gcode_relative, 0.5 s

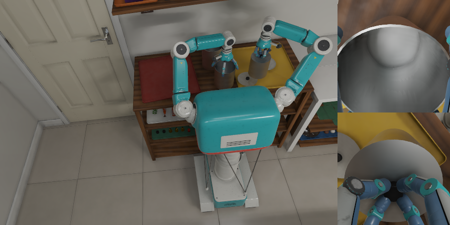R 395 -241 213, 0 -1 -100, 1 100 -1, 14, tips 0 -14 121, 14 0 122, 0 14 122, -14 0 122. L 398 -25 151, -1 1 -100, 34 94 0, 126, tips 0 78 121, 77 0 121, 0 -78 121, -76 0 121. Base. Camera -740 289 1267, 60 5 -80, -6 -99 -11

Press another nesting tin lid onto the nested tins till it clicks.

T1 G91 G1 X-0.9 Y65.2 Z84.6 A0.0 B0.0 C0.0 S0.3
T1 M100 (index) -0.1 0.0 -1.0
T1 M100 (middle) 0.0 0.0 -1.0
T1 M100 (ring) -1.1 0.0 0.1
T2 G91 G1 X-0.4 Y90.4 Z31.5
T2 M100 (thumb) 0.0 -1.5 0.0
T2 M100 (index) -1.4 0.0 0.5
T2 M100 (middle) 0.0 2.3 0.5
